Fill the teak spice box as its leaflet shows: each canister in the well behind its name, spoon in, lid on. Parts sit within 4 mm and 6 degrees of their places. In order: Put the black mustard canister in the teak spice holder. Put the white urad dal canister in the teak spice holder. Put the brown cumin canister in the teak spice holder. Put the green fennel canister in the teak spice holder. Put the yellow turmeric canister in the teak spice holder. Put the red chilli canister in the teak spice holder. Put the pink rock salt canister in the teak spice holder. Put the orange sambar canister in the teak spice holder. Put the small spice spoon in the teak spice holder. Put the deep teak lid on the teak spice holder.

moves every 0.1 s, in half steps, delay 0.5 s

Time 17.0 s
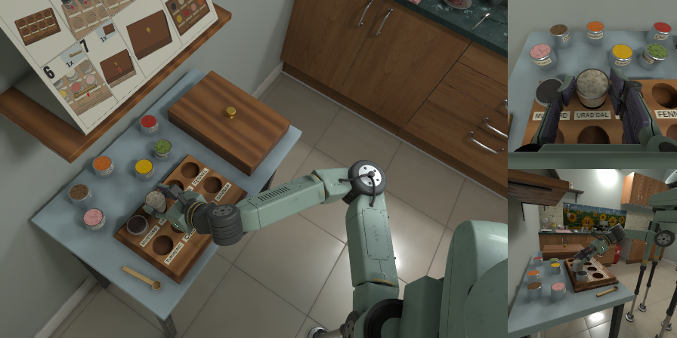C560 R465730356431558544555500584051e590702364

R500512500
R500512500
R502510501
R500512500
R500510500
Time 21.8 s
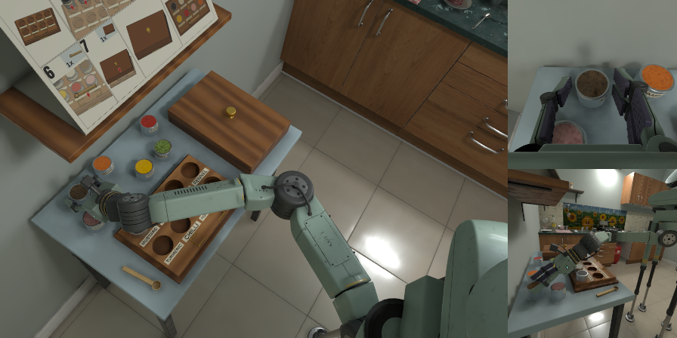C560 R415740362430558542551500586061e547706354

R500482500
R500460500
R504432501500502500500
R513418502
R541428505501502498500
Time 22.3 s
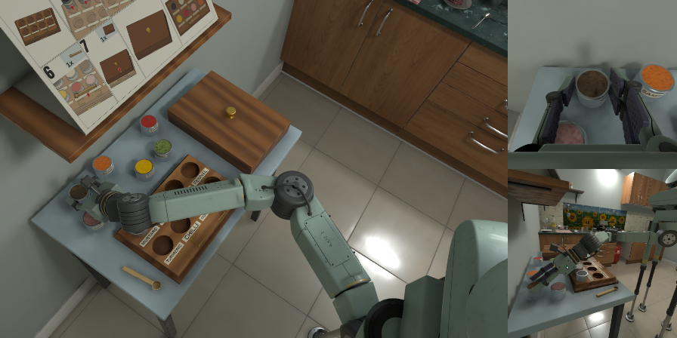C560 R415740362430558542551500586050e546706354

R572452510500504500500e560466524
R593474515500504500500e580480529
R601490517500504500500
R603500515498504499500
R607502516498506499500
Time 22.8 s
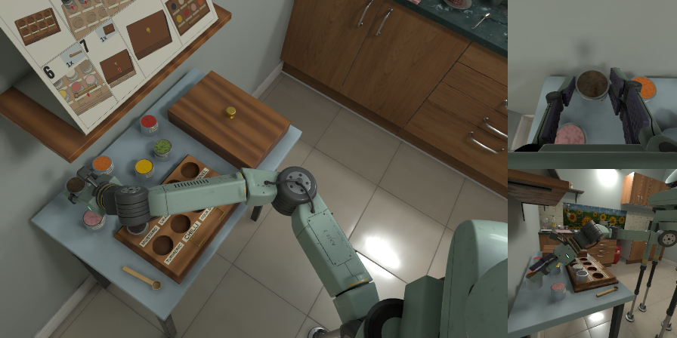C560 R416727363430557542552500585050e547700355

R604502516
R606504518498504499500
R606510518498506499500e600502501
R597516513
R578532512500504500500
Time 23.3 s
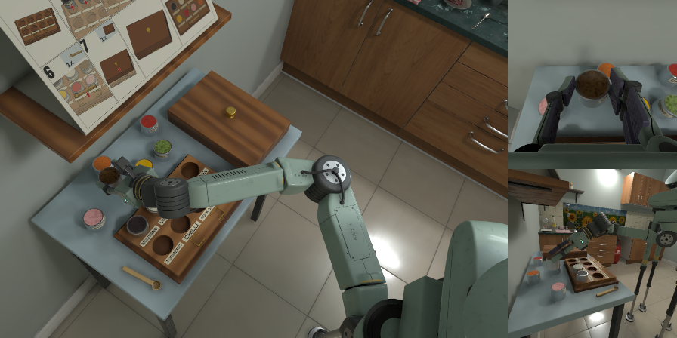C560 R440720366432557545555500584050e568696362

R550544509
R526544504
R509530501
R503516500501502498500
hold
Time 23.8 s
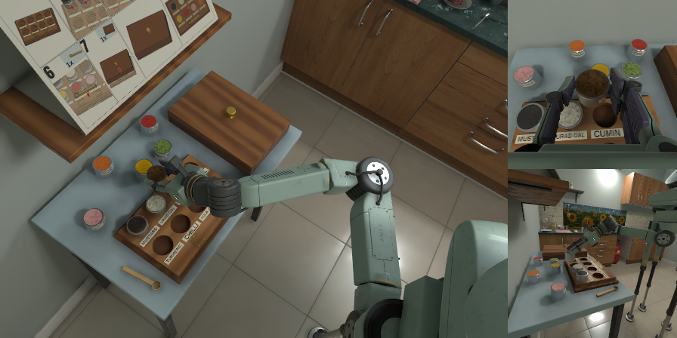C560 R468721370434558548559500581050e595698363

hold
hold
hold
hold
R499500502
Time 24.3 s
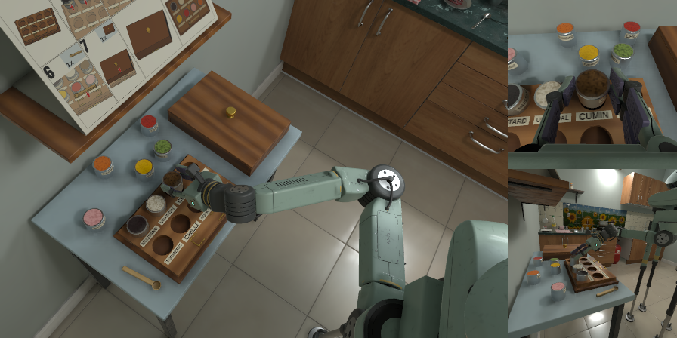C560 R475730371434558549560500580050e602704362

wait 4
R500504500
R501508498
R501510498
R500510500
R500512500
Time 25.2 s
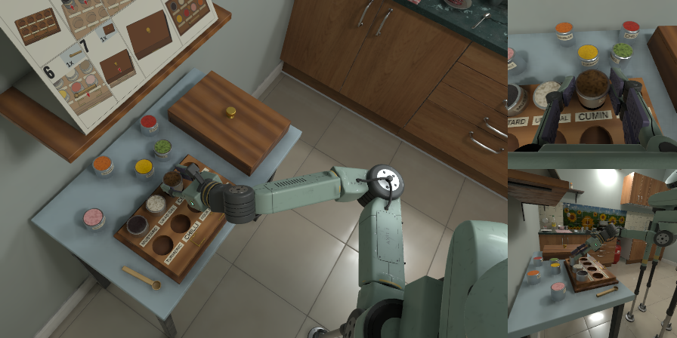C560 R475730371435558549560500580050e602704362

R500512500
R502512501
R502510501
R500510500
R500512500
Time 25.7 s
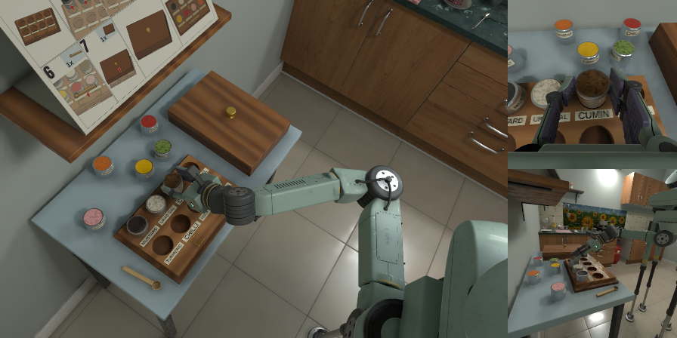C560 R475732371435558549560500580050e602705362

R500512500
hold
hold
R500502500498500499510
R500502500500500500508
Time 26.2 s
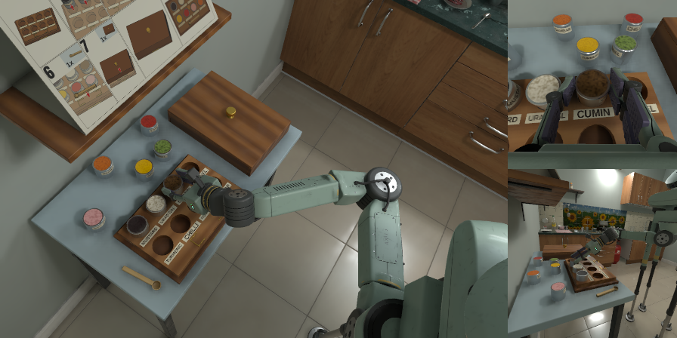C560 R475735371435558549560500580050e602707362

hold
hold
R499496502
R498482506
R495468516498502499504e493472502
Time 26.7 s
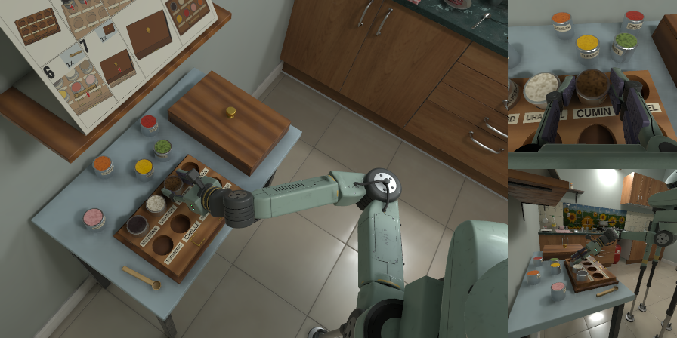C560 R475737371435558549560500580052e603708362

R487464542498506499500e485468504
R475470568500508500508e476476505
R470484585500510500500
R472500586500510500500
R475504576500508500500
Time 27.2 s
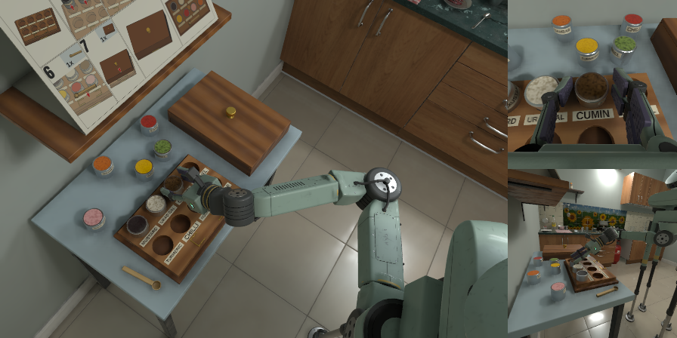C560 R474734372435557549560500580059e602707362

R480506562500508500503
R485504544
R490504527502504501500
R496502512
hold
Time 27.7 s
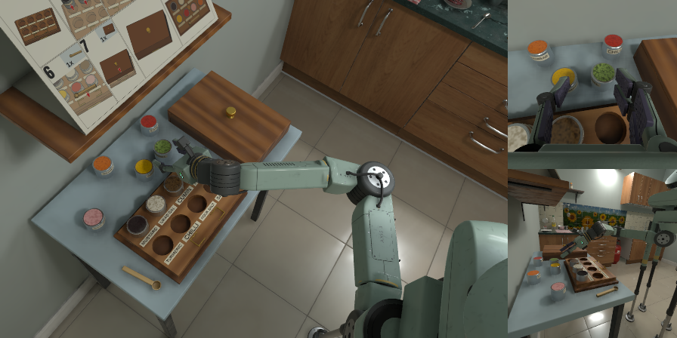C560 R468730392439558554566500575067e596702363

hold
hold
R496512505
R494524508
R491534509
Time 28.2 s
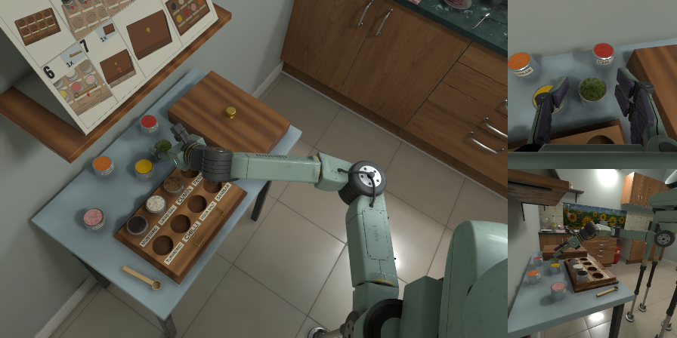C560 R465730400441558556569500572070e591703364

R494536505500500500491
R496528502
R499520502
R500512500
hold
hold
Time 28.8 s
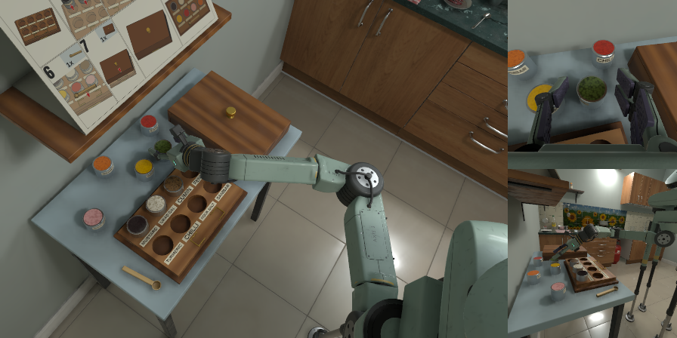C560 R464735402441558556569500572070e590706364

R500500500500500500481
R500500500
hold
hold
hold
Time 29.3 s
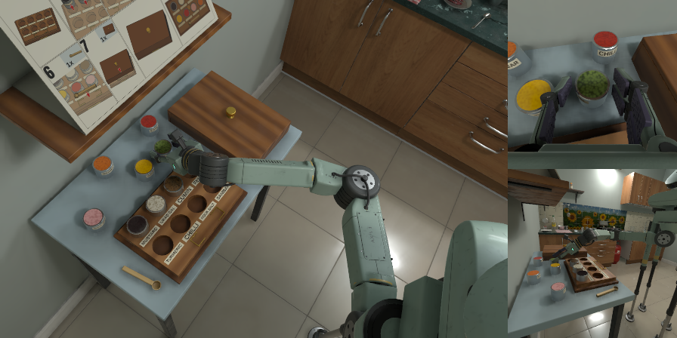C560 R463740402441558556569500572061e590709364

hold
R500496500
R501482498e504482501
R505464496500498500500
R522450484500496500500
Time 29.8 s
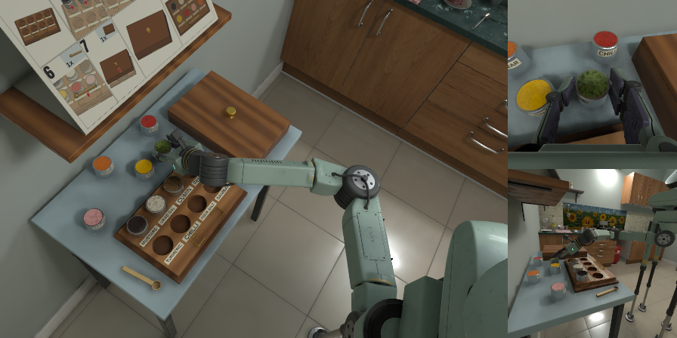C560 R463740402441558556569500572051e590709364

R542444469500492500500
R562458456500490500500
R572478449498490499500
R567496452498490499500e578498485
R557506460500490500500e566502484
